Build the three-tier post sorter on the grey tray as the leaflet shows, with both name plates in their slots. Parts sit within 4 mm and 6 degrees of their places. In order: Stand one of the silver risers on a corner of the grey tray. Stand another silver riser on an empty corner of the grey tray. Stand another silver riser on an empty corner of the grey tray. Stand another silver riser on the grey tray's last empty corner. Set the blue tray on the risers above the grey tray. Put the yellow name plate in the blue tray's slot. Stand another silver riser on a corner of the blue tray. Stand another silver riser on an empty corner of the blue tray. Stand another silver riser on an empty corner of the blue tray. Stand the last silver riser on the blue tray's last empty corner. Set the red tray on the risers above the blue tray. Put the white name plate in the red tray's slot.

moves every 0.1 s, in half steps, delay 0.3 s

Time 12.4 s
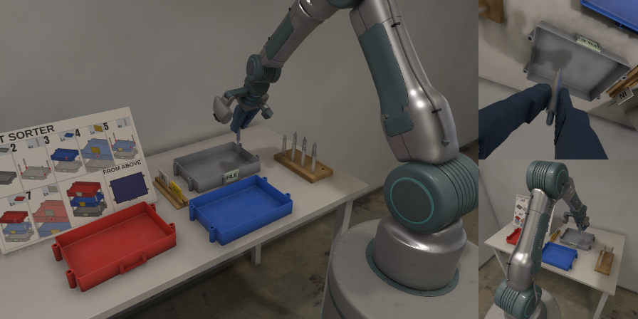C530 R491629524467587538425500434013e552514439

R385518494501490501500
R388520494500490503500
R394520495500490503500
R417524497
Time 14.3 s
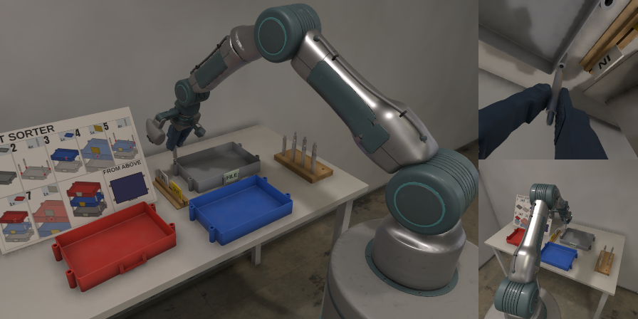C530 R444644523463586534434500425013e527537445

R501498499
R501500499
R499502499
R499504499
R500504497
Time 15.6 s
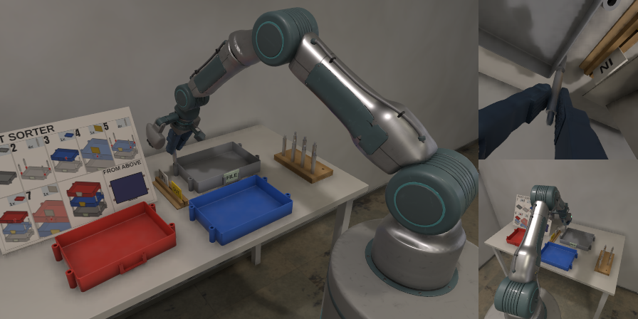C530 R443648523463586534434500425013e526540446

R504508499
R501506499
hold
hold
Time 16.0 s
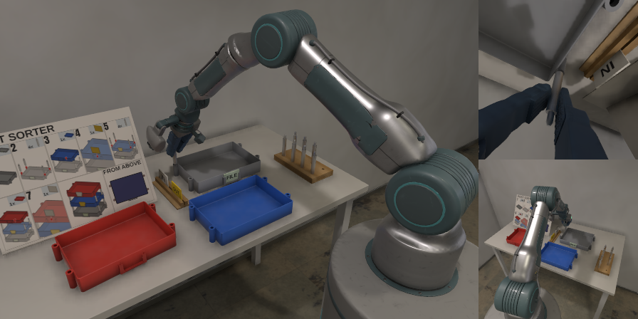C530 R443650523463586534434500425013e525541447

R503500497500500500512
hold
hold
hold
hold
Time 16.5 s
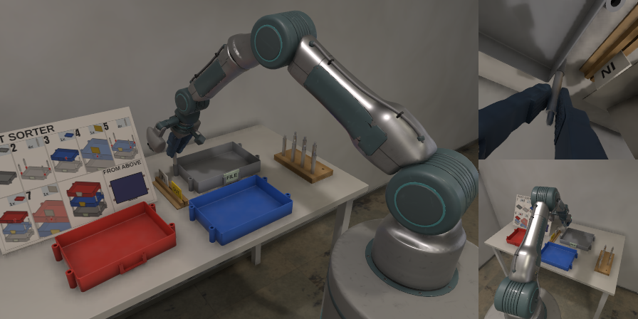C530 R443650523463586534434501425013e525541447

hold
R503488495
R508474485
R516450475
R528430468
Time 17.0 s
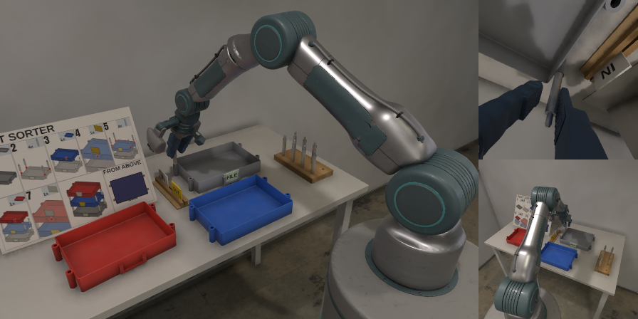C530 R443651523463586534434501425025e525541447

R533422471
R534430481
R539448490499502498500
R551466495497504500500
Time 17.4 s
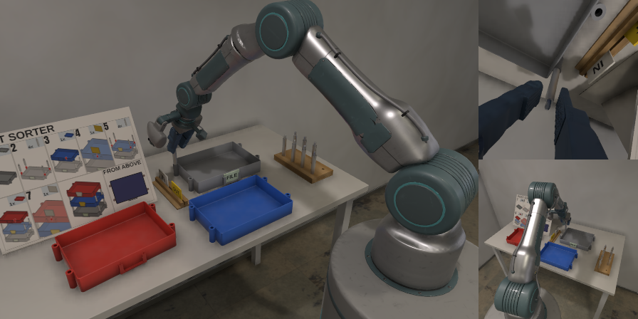C530 R447640518462586534434501425025e530530441

R571478496499506501500
R595484498500506500500
R611488495
R616492494500504500500
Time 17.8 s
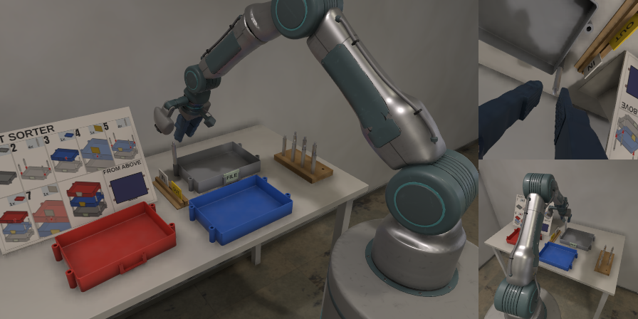C530 R455631516463587534432500426025e538522438

R616496494500506500500
R615498495499506499500
R616498495499506499500
R617498495
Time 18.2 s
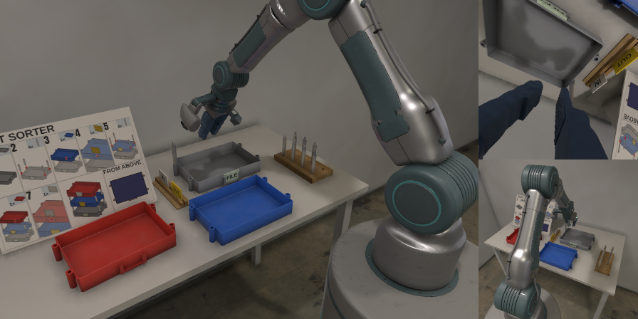C530 R477629515464586535430500429025e550513435

R617498494500506500500
R616500494
R614504494499504499500
R616508495499504499500
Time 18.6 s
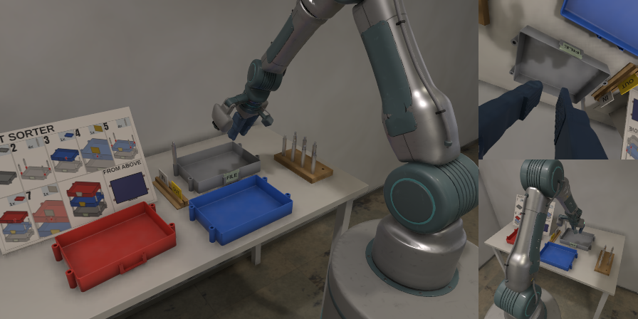C530 R501629514465586536428500431025e561507432

R616514494499506499500
R614518494
R612522493501504498500
R613526494501504498500
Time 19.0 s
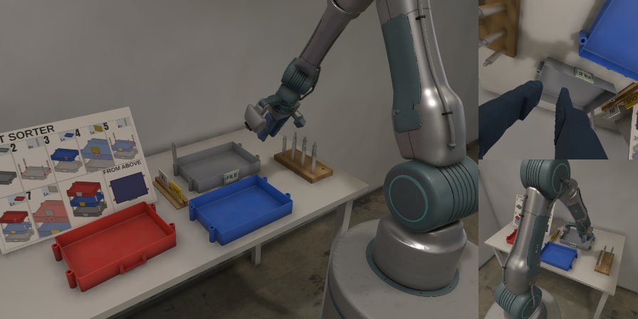C530 R524630513466586537425499434025e572503431

R609528492
R603530495500502500500
R588528494501504498500
R563522495
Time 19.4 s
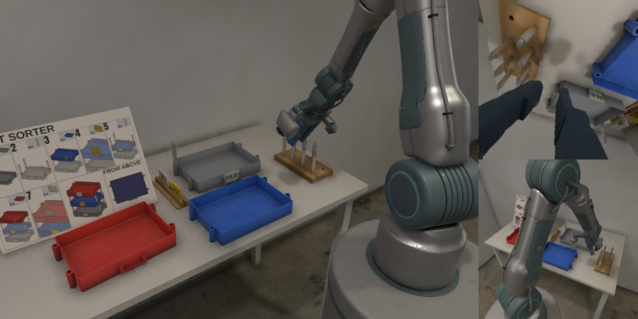C530 R547635513467586538423499436025e581503433

R538512494
R517504498
R504500498
hold
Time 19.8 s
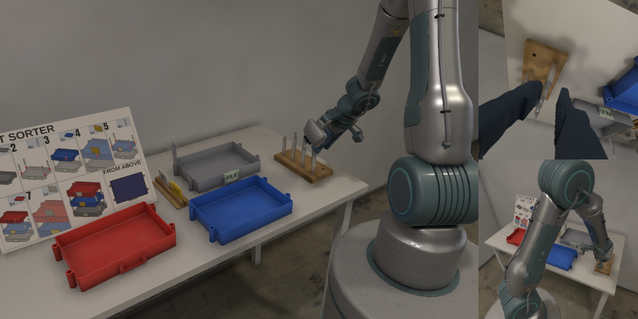C530 R564641512468586539422500437025e587505436

R500498497
hold
hold
hold
hold
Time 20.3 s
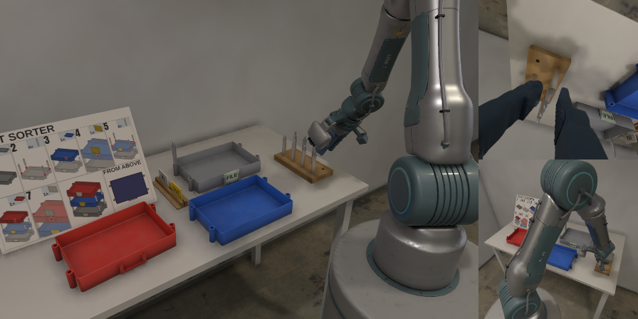C530 R565641512469587539422500437025e587505436

R497498497
hold
R497498497
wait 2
R493514505
R487532513
R481546521
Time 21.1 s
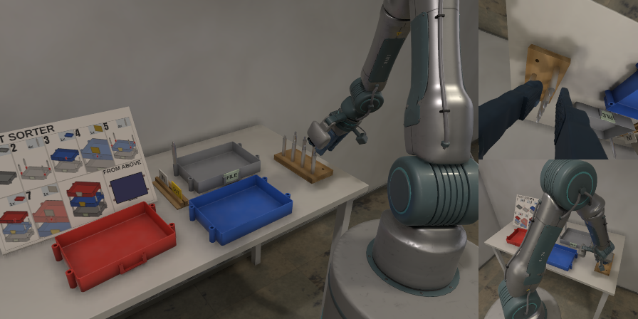C530 R565641512469587539422500437025e587505436

R481548521
R485542519
R487534516500502500500
R492526514
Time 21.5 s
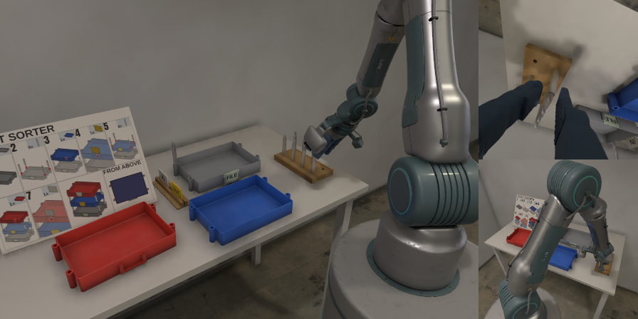C530 R562648515469587539422500437025e585510445

R495520509
hold
R498500499
hold
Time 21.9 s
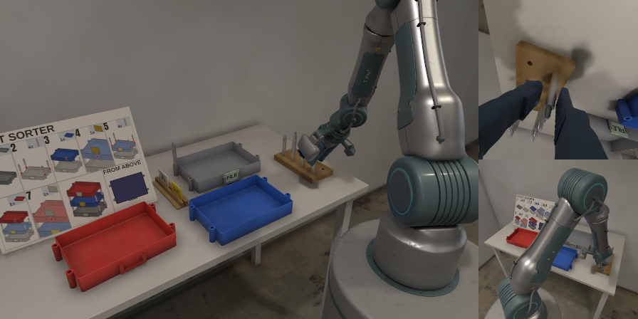C530 R560656519469587539422500438025e583515452

R498498499500500500475
R500498500
R501498498
hold
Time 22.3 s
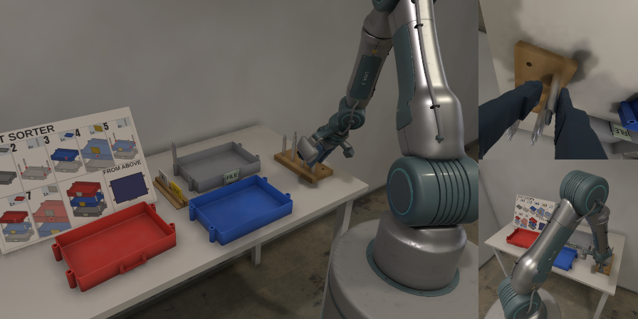C530 R559657519469587539422500438025e583516452

hold
R501498498
hold
hold
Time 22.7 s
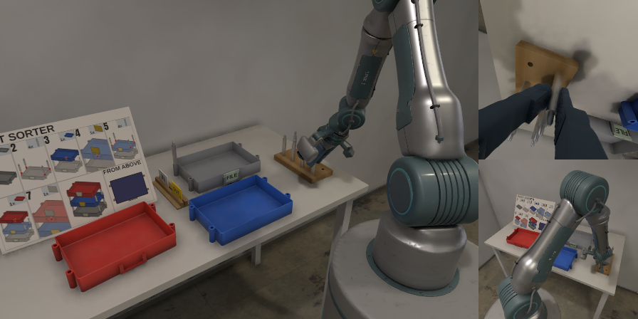C530 R560657519469587539422500438013e583516452

R501494498
R501478498
R500458497
R491444493
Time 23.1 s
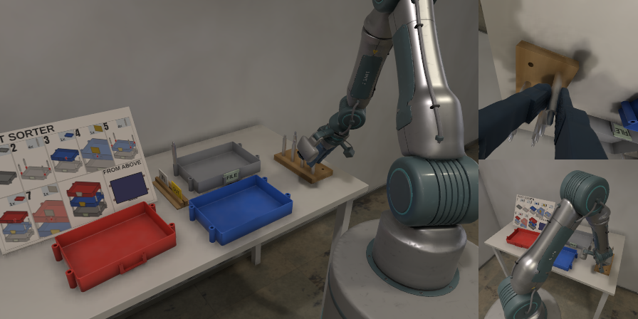C530 R560657519469587539422500438013e583516452

R480440487
R460442479
R443448478500502500500
R427458499500504500500
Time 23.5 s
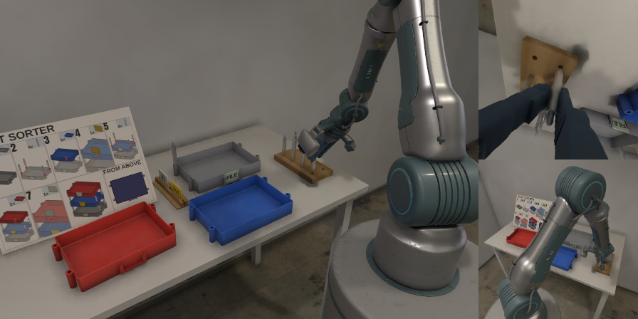C530 R559648519469587539422500438013e583510444

R416470526500506500500
R411482550499506502500
R412490564499506502500
R418492571500508500500
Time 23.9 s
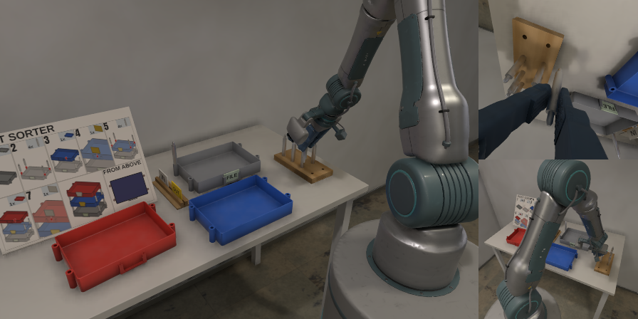C530 R547638517470587540420500440013e577506438

R419494575502508501500
R420494576502508501500
R423496576502508501500
R422496576502508501500
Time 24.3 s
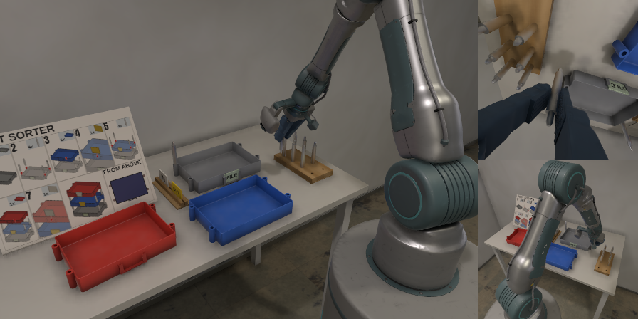C530 R529637531472587540418500443013e567513445

R421498575502508501500
R423500575502508501500
R428504569502508501500
R446512554
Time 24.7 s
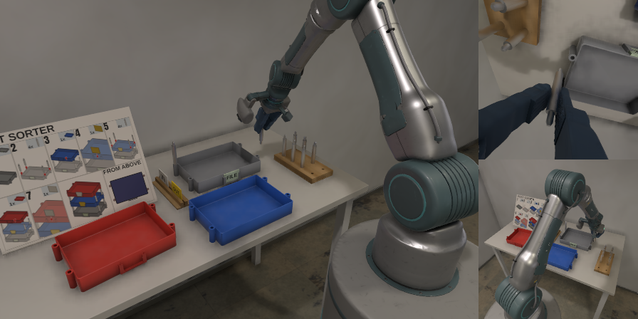C530 R512637547474587542415500448013e558523453

R464518535502504501500
R484524516
R495524504
R503516499
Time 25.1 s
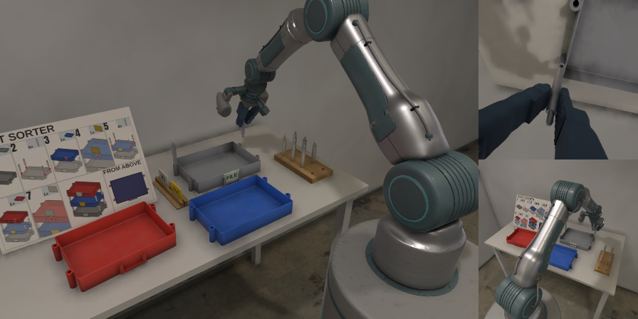C530 R498639560476587543413500451013e551534460

R504508497
hold
hold
hold
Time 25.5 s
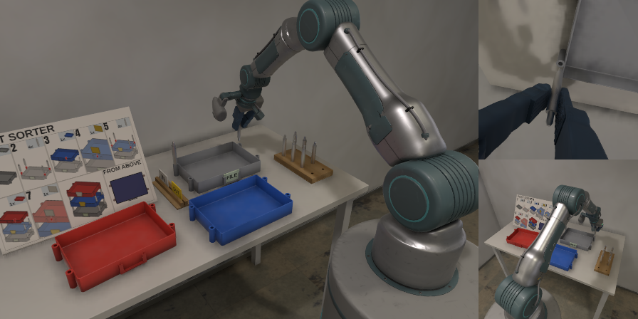C530 R497644562476587544412500452013e550536462

hold
hold
R503494499
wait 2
R504498497
hold
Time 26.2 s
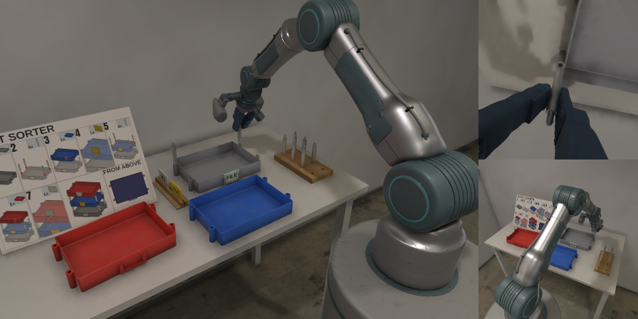C530 R497644562476587544412500452013e550536462

hold
R503500499
R504506497
R504510497
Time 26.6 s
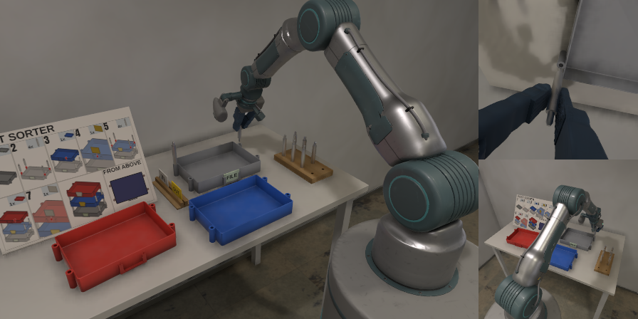C530 R497644561476587544412500452013e550536462

R502508496
R501508498
R501508498
R501508498
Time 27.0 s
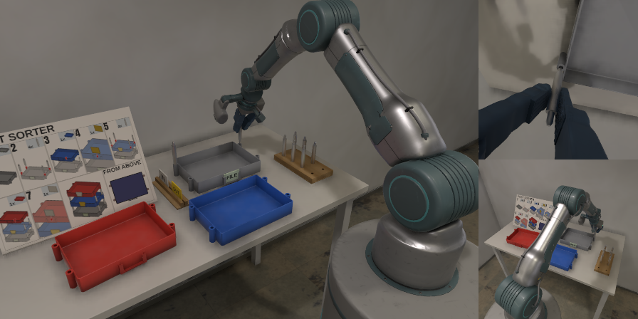C530 R498646561476587544412500452013e550537462

R501508498
R502508496
R504508497
R503508499
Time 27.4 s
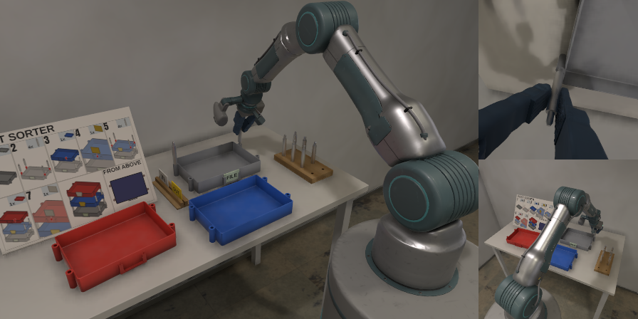C530 R498648561476587544412500452013e549538463

R503508499
R501504498
hold
hold
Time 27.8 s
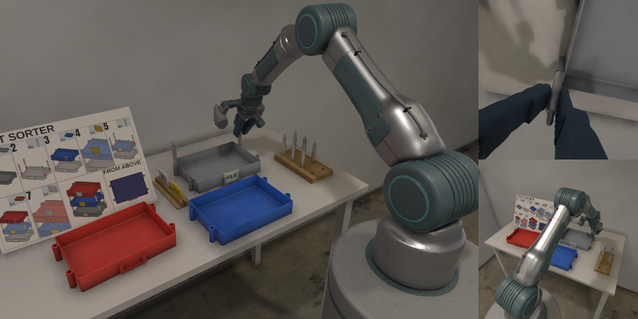C530 R498650561476587544412500452013e549540464

R501500498500500500512
hold
hold
R501498498
R502490492
